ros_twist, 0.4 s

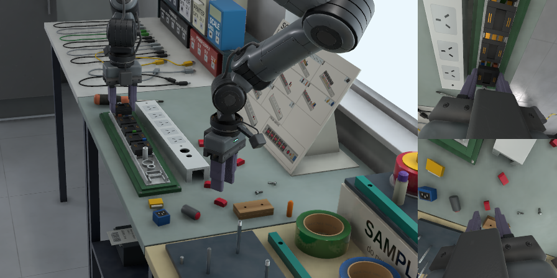R 216 -155 61, 0 0 -100, 80 60 0, 34. L 101 302 56, -1 0 -100, -100 0 1, 43. Base. Camera -280 -1317 786, 33 83 -44, 94 -34 5

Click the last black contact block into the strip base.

right_twist: {linear: {x: 0.000, y: 0.000, z: 0.000}, angular: {x: 0.00, y: 0.00, z: 0.00}}
right_gripper: {position: 0.034}
left_twist: {linear: {x: -0.001, y: -0.001, z: -0.023}, angular: {x: 0.00, y: 0.00, z: 0.00}}
left_gripper: {position: 0.033}
cmd_vel: {linear: {x: 0.000, y: 0.000}, angular: {z: 0.000}}
